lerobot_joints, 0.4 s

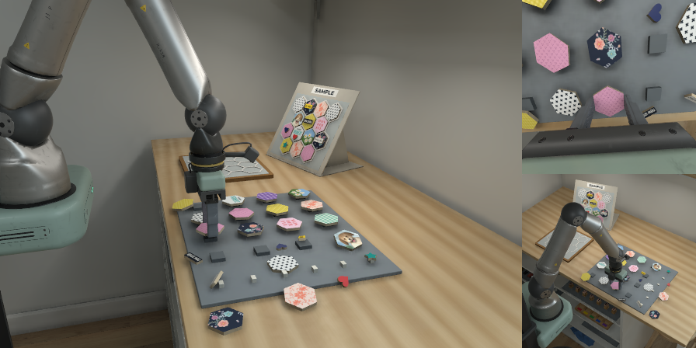R joints 23 25 -3 129 3 26 -28, 387 -167 861, 0 0 -100, -1 -100 0, 49. Torso joints 514. Camera 264 -941 1230, 27 91 -32, 96 -29 0
{"j1.pos": 23.4, "j2.pos": 25.1, "j3.pos": -2.6, "j4.pos": 129.3, "j5.pos": 2.6, "j6.pos": 25.7, "j7.pos": -27.6, "grip.pos": 45, "t1.pos": 513.8}

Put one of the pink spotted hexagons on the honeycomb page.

{"j1.pos": 11.3, "j2.pos": 19.6, "j3.pos": -2.4, "j4.pos": 130.9, "j5.pos": 1.7, "j6.pos": 29.7, "j7.pos": -14.5, "grip.pos": 39, "t1.pos": 513.8}
